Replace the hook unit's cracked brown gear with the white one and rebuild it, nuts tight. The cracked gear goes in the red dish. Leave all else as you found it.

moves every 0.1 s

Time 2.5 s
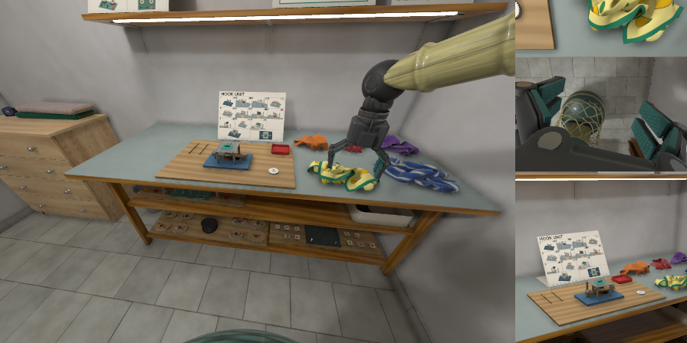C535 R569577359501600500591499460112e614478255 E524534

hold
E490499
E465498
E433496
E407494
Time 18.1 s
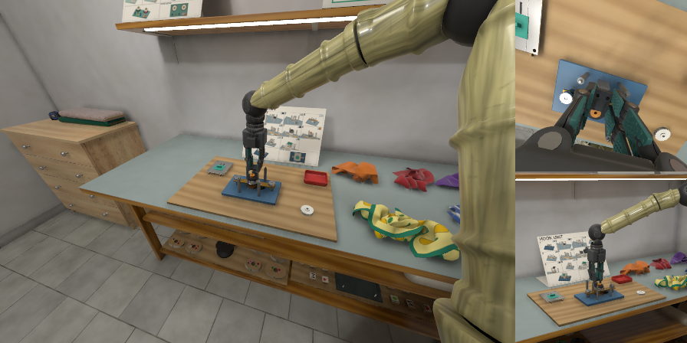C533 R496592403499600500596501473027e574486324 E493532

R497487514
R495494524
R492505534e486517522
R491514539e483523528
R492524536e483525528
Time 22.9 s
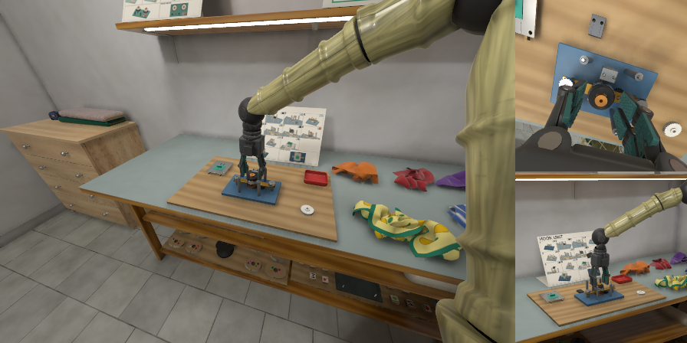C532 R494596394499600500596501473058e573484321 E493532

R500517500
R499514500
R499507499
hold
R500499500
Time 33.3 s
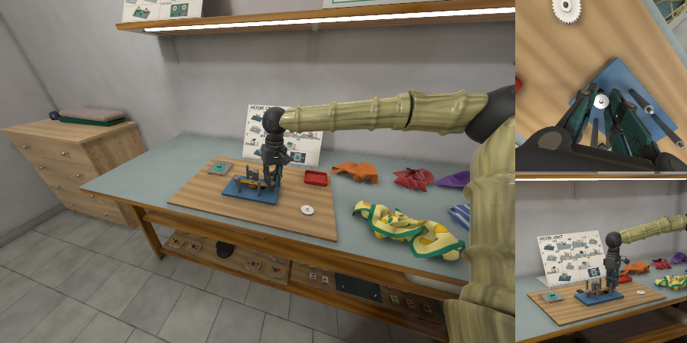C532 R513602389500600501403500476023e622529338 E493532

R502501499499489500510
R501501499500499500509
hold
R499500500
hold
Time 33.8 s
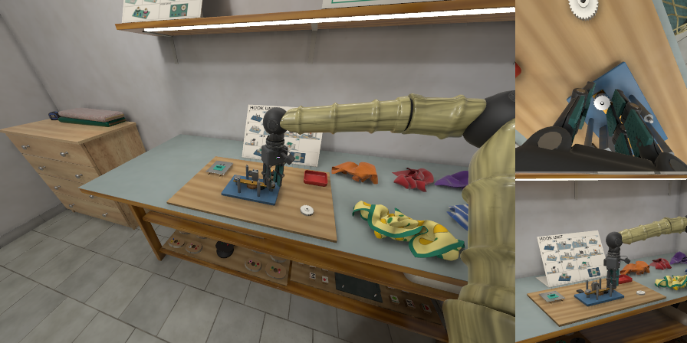C532 R513603389499600501409499459032e623530338 E493532

hold
hold
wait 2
R500499498499521499500
R500499497499543499500e495486494
R499499497500551500500
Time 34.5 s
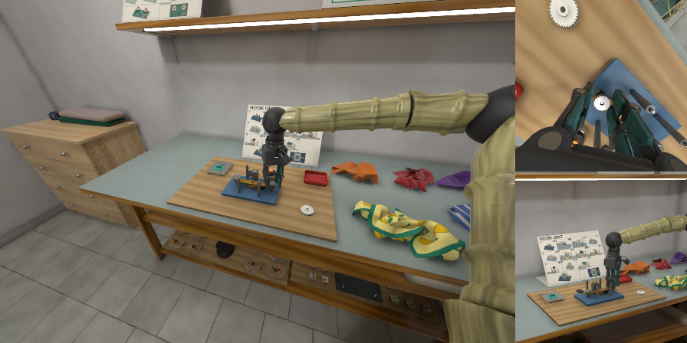C532 R513602388500600500401500490032e621526337 E493532

R500500498500552500500e495484493
R500499500500553499500
R499499500500552499500e491481493
R500499500500553500500
R500500500500553500500e491481492
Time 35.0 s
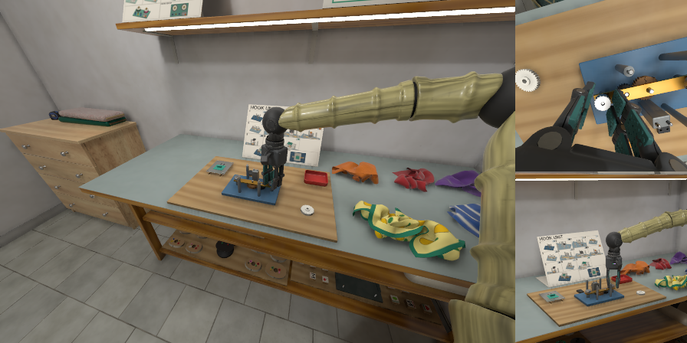C532 R513602388500600500430500571032e617516333 E493532

R500499500500553499500
R499499499500554499500e487478490
R499499499500555500500
R500500500500555500500e484476489
R500499500500555500500
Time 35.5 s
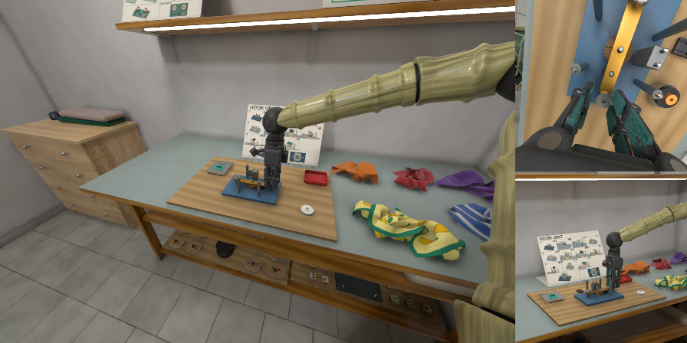C532 R513602388500600500526500597032e610504327 E493532

R499499499500556500500e479474487
R499499499499558500500
R500499500499557500500e473473485
R499499500500557499500e470473484
R499499500500558499500
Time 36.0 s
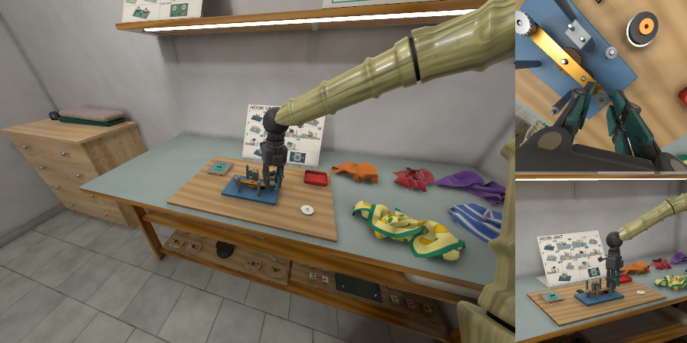C532 R513602388500600500599500512032e596489319 E493532

R499499500500558500500e463473482
R499499500500558500500
R500500500499557500500e458477482
R500499500499558500500e456479482
R499499500500557499500e453481482
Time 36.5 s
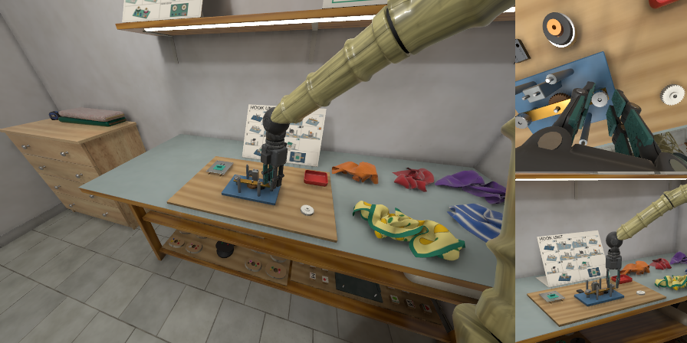C532 R513602388499600500555500416032e573476309 E493532

R499499499500558499500
R499500500500558500500e449487482
R500500500500557500500
R500499499499554500500e451494484
R499499499500536500500
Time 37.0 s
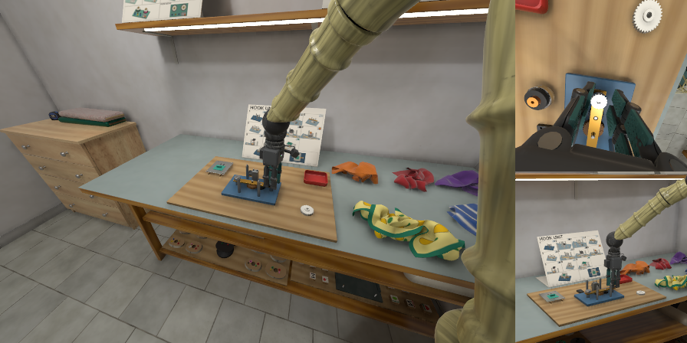C532 R513602388499600500451500413032e545469300 E493532

R500500500500515499500
R501500500500504500500
R500500500500501500500
hold
hold
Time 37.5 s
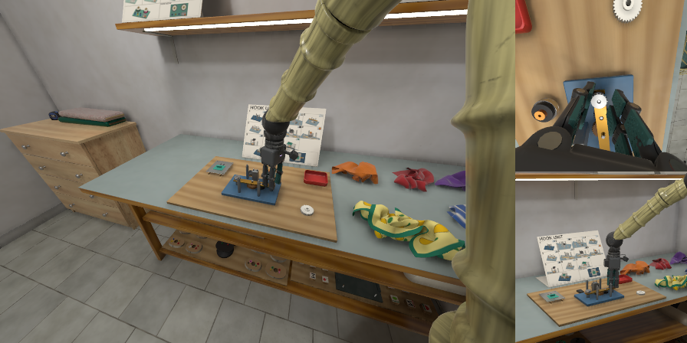C532 R513602388500600500439500421032e541469298 E493532

hold
R500500500500476500487e524501507
R500501500500451499500
R502501500500442500500e554508517
R500501497500441500500
